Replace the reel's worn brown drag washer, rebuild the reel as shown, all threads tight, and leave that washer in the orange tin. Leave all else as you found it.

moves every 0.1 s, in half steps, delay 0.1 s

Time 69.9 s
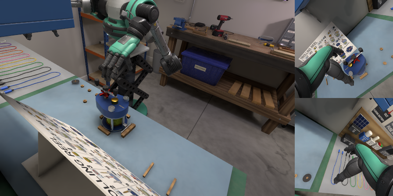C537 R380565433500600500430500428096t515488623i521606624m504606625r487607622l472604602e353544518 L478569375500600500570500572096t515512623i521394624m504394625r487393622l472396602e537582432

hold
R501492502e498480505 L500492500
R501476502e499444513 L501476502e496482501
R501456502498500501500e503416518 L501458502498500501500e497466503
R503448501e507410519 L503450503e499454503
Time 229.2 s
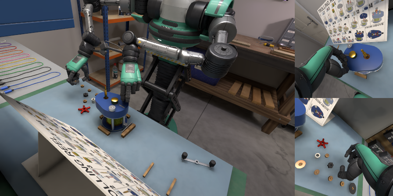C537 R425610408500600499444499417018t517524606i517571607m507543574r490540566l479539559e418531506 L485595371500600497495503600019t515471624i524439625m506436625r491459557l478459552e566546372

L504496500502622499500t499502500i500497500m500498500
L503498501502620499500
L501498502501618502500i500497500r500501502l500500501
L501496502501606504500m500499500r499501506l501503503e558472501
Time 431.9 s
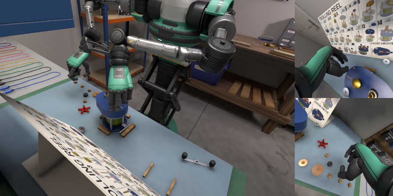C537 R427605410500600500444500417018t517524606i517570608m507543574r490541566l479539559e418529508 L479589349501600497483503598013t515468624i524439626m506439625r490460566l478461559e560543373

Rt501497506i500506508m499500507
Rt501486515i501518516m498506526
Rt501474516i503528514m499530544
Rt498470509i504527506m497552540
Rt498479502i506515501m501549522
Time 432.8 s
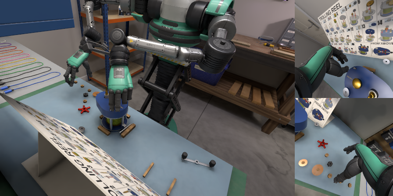C537 R427605410500600500444500417096t515489623i523603625m506603625r490541566l479539559e418529508 L479589349501600497483503598013t515468624i524439626m506439625r490460566l478461559e560543373

R502500493501494502500t500512501i501495500m501489500 L513494495500510500500t500506500i500493500m500493500
R502500482500484504500t500516501i500489500m500488500 L532486489500524500500t500509500i500491500m500491500
R505502468499474509500t500514500m500488500 L558484479500540500500t500507500
R505502457500464511500t500513500i500496498m500488500 L581492472502552499500
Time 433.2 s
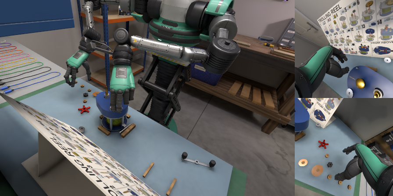C537 R427605408499600500449499414081t515499624i524596627m506596625r490541566l479539559e418529507 L482588348501600497491503600024t515473624i524433626m506433625r490460566l478461559e565542371

R505504448501456513500t500514500i500494499m500488500 L597498468503560501500
R505504442499450513500t500513500i500489500m500488500 L602500468503564501500e662478507
R507504441500448515500t500511500i500488500m500488500 L602500468503566501500e653470523
R504504440500448515500t500508500i500488500m500489500 L600500469503566501500
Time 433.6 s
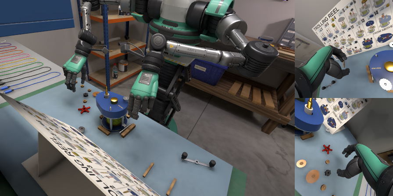C537 R427606399491600499473496404056t515514624i524588625m506582625r490541566l479539559e418529499 L498587343500600497527503596031t515476624i524430626m506430625r490460566l478461559e595540369

R504504440500446515500t500501500i500489500m500495500 L600500469503566501500
R504506440500446515500t500502500i500495500m500497500e510480438 L601500467503566501500
R505504442499448513500t500498500m500499500 L594508467501566502500
R504502445499452513500t500504499i500499499m500497499r500500499l500500499 L586518468501564502500
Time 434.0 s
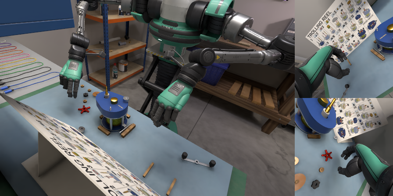C537 R428607384481598493518496402034t515522624i524572625m506571625r490541566l479539559e419526487 L522587336499600498574502568031t515476624i524430626m506430625r490460566l478461559e622533378

R505504448499454513500t500499500i500499500m500499500r500499500l501500500 L577530472501564502500
R509506447499456513500t500504500i500498500m500498500r500500499 L566546476501566502500
R514508447500456511500t500504500i500498500r500500497l500501498 L557562480503566501500
R524512445499456509500t500501500m500501500r500500501l500500501 L543576483503564501500
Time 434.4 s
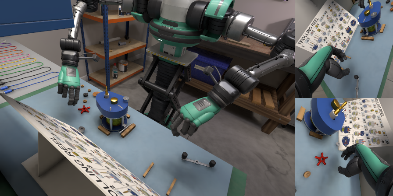C537 R429608372475596485550499413031t515523624i524571625m506569625r490540566l479539559e423528475 L539593330498600499597503526031t515476624i524430626m506430625r490460566l478461559e630532384

R534514446498458507500t500498500r500500501l500500501 L532580487501560502500
R543516451500464504500 L521564494501546502500
R547516456499472503500e536528449 L514544497500532500500
R545516461498478501500e535522454 L506522500497516499500
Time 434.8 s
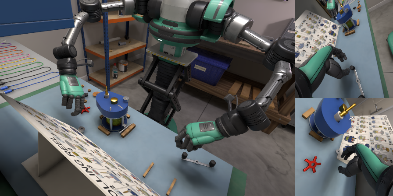C537 R436611360476594477573502432030t515524624i523570625m506569625r490540566l479539559e429537464 L546609327497600501599503485031t515476624i524430626m506430625r490460566l478461559e623539380

R541516467498480501500e535520458
R533518474498486501500e532520468 L500500500500500500500
R523520482500490500500e528520478
R512520491
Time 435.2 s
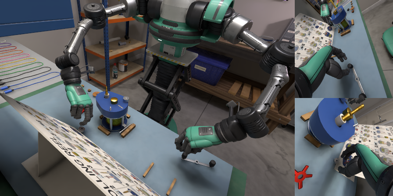C537 R445615352479594473582502443031t515524624i523570625m506570625r490540566l479539559e437542455 L547612327497600501597503478031t515476624i524430626m506430625r490460566l478461559e621540379

R506520498500498500500
R500510500
hold
R500498500
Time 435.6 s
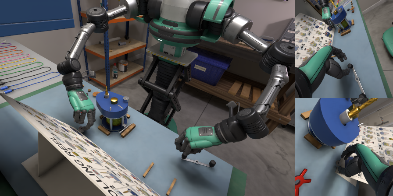C537 R446619351480594473584502445031t515524624i523570625m506570625r490540566l479539559e440545453 L547612327497600501597503478031t515476624i524430626m506430625r490460566l478461559e621541379

hold
R500500500499500503500
R497512499498500507500
R497522497500500511500
R497528499499500509500
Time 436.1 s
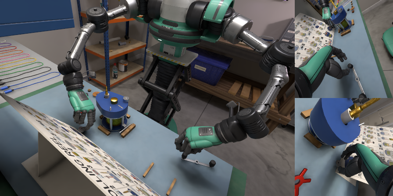C537 R446619351478594472584503445031t515524624i523570625m506570625r490540566l479539559e440545453 L547612327497600501597503478031t515476624i524430626m506430625r490460566l478461559e621541379

R499526498500500504500t500502500i500499500m500498500
R498518501t500504500i500493500m500495500
Rt500504500i500491500
Rt500504500i500496500m500495500
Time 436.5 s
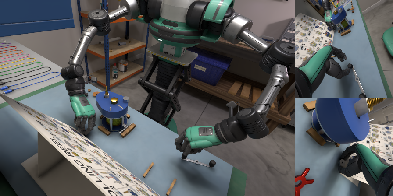C537 R446625350474592472583507445027t515525624i523568625m506567625r490540566l479539559e442547452 L547612327497600501597503478031t515476624i524430626m506430625r490460566l478461559e621541379

Rt500503500i500497500m500495500
Rt500503500
Rt500501500i501500500m500500499
Rt500507498i500498499m500498498r500500498l500500499
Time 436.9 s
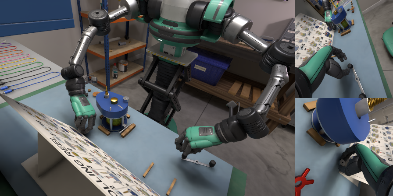C537 R446625351474592472583507445019t515528624i523562625m506563625r490540566l479539559e442547452 L547612327497600501597503478031t515476624i524430626m506430625r490460566l478461559e621541379

Rt501511497i499496499m500496498r500500497l500500497
Rt501511497i499495499m500495498l501500497
Rt500511497i499495499m500494498r500500497
R498500501m499493498r500500497l501501498
